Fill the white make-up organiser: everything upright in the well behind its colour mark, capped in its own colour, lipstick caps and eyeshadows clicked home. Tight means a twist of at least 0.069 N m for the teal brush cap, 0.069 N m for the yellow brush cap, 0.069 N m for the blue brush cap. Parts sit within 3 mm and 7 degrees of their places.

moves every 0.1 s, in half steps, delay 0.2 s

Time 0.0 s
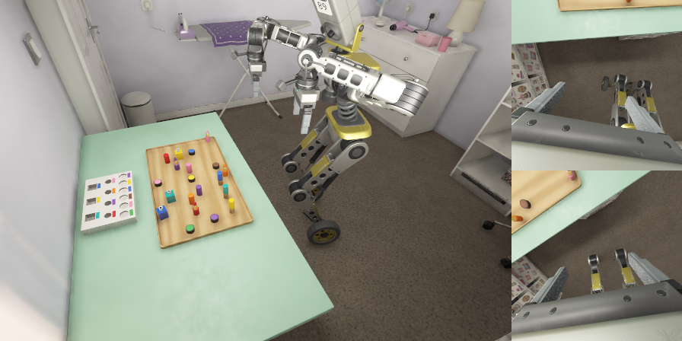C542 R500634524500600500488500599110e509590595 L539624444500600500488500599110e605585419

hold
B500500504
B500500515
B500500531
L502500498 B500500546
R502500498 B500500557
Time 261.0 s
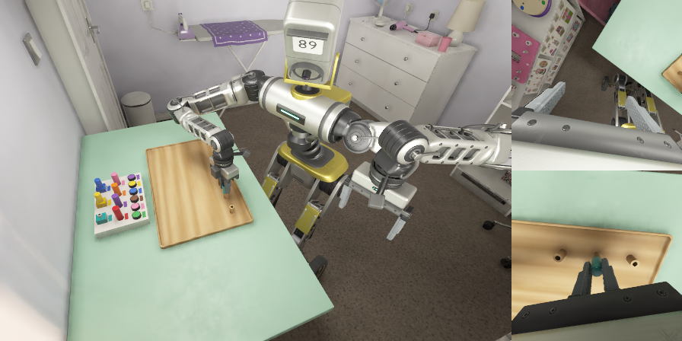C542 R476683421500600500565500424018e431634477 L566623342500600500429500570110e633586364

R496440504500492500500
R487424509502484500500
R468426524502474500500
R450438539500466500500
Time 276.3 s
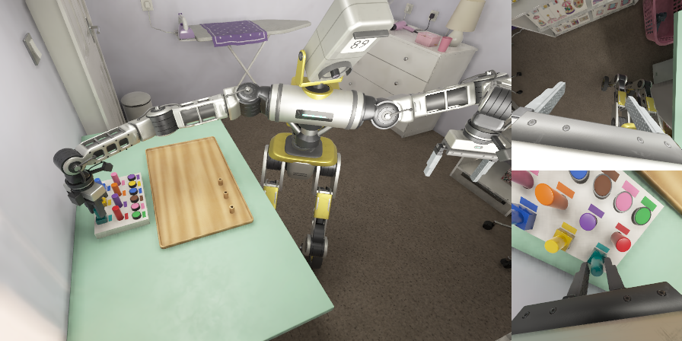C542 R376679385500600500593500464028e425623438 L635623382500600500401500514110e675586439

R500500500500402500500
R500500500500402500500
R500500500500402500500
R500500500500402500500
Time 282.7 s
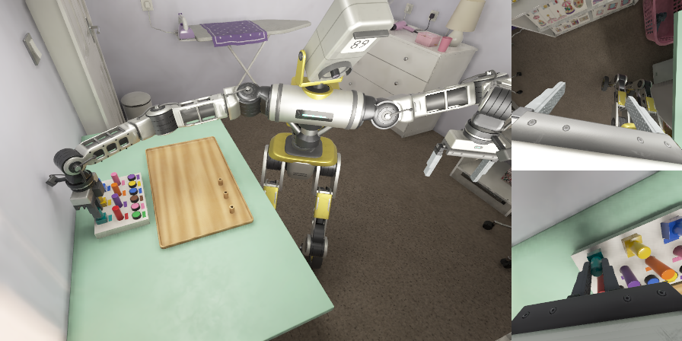C542 R376679385500600500478500598019e425622439 L635623382500600500401500514110e675586439

R500504500500596500500
R500504500500600500500
R500504500500600500500
R500504500500600500500
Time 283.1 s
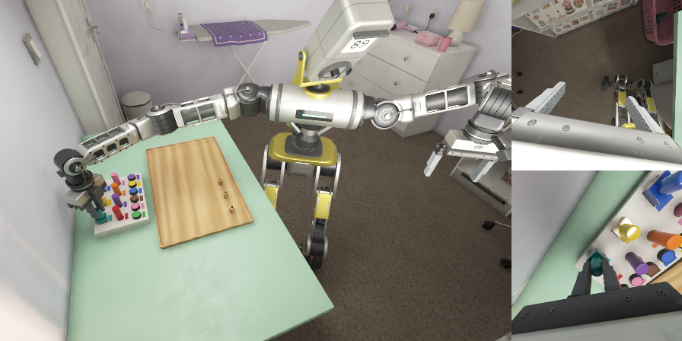C542 R376679385500600500532500595019e425622439 L635623382500600500401500514110e675586439

R500502500500600500500
R500502500500600500500
R500502500500600500500
R498502500500598500500
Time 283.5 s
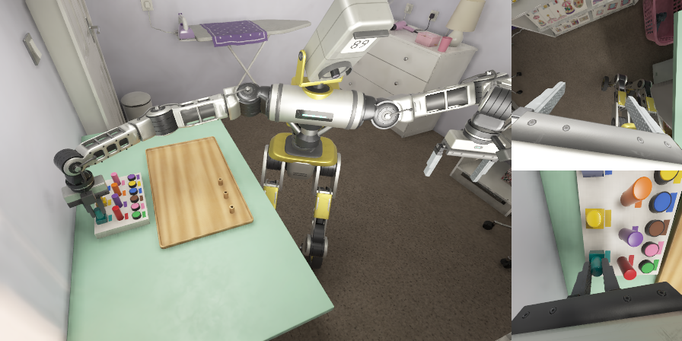C542 R376679385500600500587500549019e425622438 L635623382500600500401500514110e675586439

R498502500500598500500
R498502500500592500500
R500502500500558500500
R500502500500522502500
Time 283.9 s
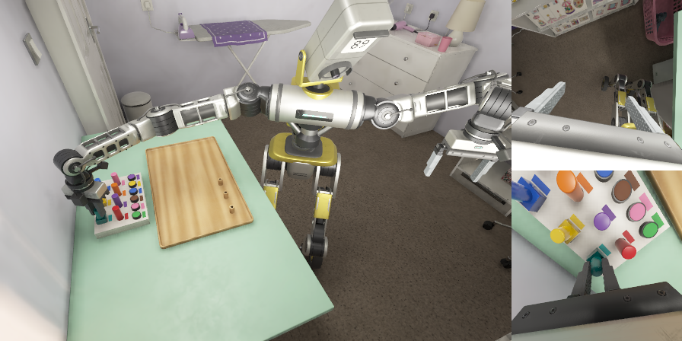C542 R376679385500600500598500479019e425623438 L635623382500600500401500514110e675586439

hold
hold
R498502500500500500509
hold
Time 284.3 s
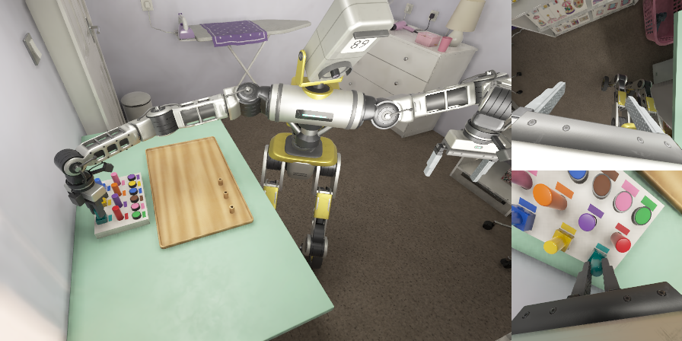C542 R376679385500600500592500462019e425623439 L635623382500600500401500514110e675586439

R500500500500492500500
R500498500500458500500
R500498500500422500500
R500500498500404500500
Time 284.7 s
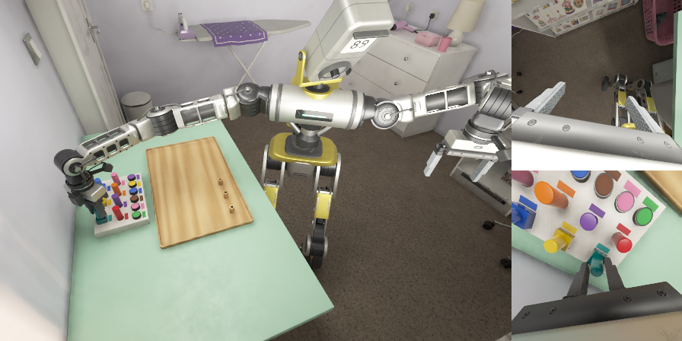C542 R376679386500600500594500467028e425623438 L635623382500600500401500514110e675586439

R500500500500402500500
R500500500500400500500
R500500500500400500500
R500500500500400500500
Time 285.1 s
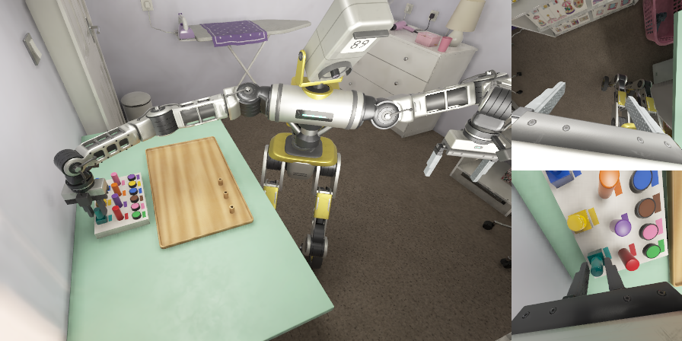C542 R376679385500600500594500535028e425623438 L635623382500600500401500514110e675586439

R500500500500400500500
R500500500500400498500
R500500500500400498500
R500500500500400500500
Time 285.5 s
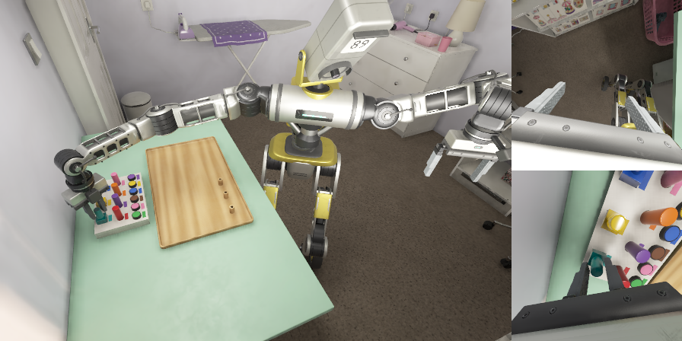C542 R376679385500600500545500589028e425622439 L635623382500600500401500514110e675586439

R500500500500408500500
R500500500500442500500
R500500500500478500500
hold
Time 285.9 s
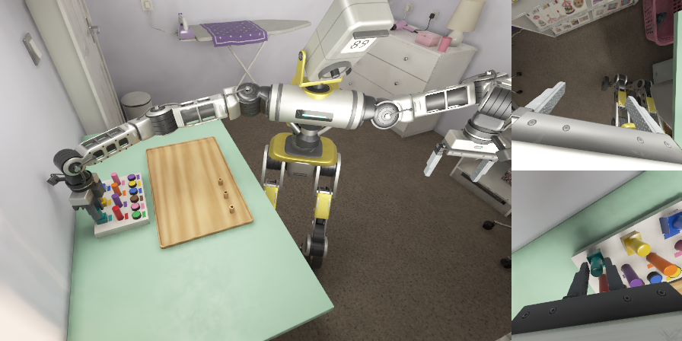C542 R376679385500600500479500598028e425622438 L635623382500600500401500514110e675586439

R500500500500500500488
hold
hold
hold
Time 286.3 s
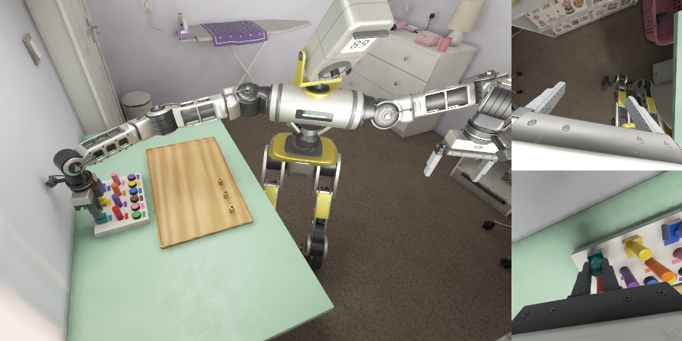C542 R376679385500600500475500597019e425622438 L635623382500600500401500514110e675586439

hold
R500502500
R500504500500508500500
R500504500500542500500
R500504500500578500500
R500504500500596500500
R500504500500600500500
